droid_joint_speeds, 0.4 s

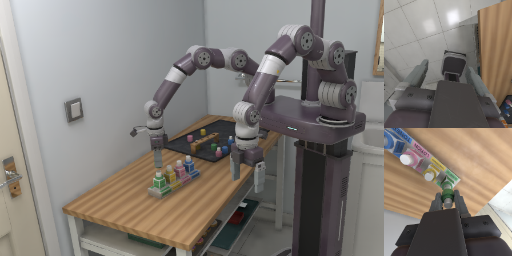R joints 10 53 15 70 0 41 -165, 549 -279 145, 0 0 -100, 43 90 0, 31. L joints -2 29 27 86 0 38 2, 483 173 212, 0 0 -100, 0 -100 0, 94. Torso joints 805. Base. Camera 1182 909 742, -53 -78 -32, -82 58 -5

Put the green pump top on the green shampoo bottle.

[0.01, 0.04, 0.00, -0.03, 0.00, -0.02, -0.01, 0.78, 0.00, 0.00, 0.00, 0.00, 0.00, 0.00, 0.00, 0.00, 0.000, 0.000, 0.000, 0.000]
